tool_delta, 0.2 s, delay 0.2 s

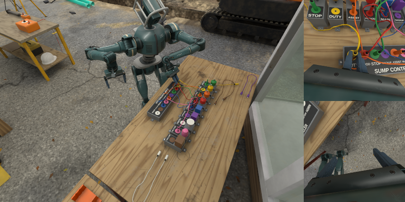R -279 753 861, 0 100 0, -90 0 -44, 110. L 172 903 1020, 45 77 -46, -73 2 -68, 13. Base. Camera 988, -3 74 67, 100 4 0

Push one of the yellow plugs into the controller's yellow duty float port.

R500500500 L495475495500500500487 B500500500
